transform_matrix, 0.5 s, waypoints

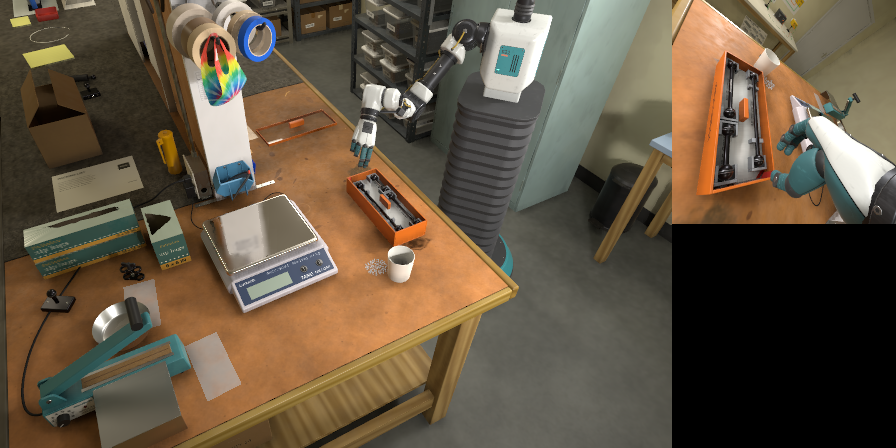R 593 -370 141, 14 -15 -98, 95 30 9, 30, tips 14 24 124, 23 69 125, 6 70 125, -10 40 66, -22 39 59. Base. Camera 1864 78 1120, -66 -29 -69, -40 92 0
matrix: -0.278 0.950 0.139 0.593 0.942 0.298 -0.153 -0.370 -0.187 0.088 -0.978 0.141; gripper: 0.030; thumb: 0.014 0.024 0.124; index: 0.023 0.069 0.125; middle: 0.006 0.070 0.125; ring: -0.010 0.040 0.066; little: -0.022 0.039 0.059
base: 0.000 0.000 0.000

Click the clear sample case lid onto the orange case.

matrix: -0.277 0.951 0.138 0.593 0.943 0.297 -0.152 -0.374 -0.185 0.088 -0.979 0.140; thumb: 0.015 0.024 0.124; middle: 0.006 0.069 0.125; ring: -0.010 0.040 0.065
base: -0.007 -0.072 -0.150
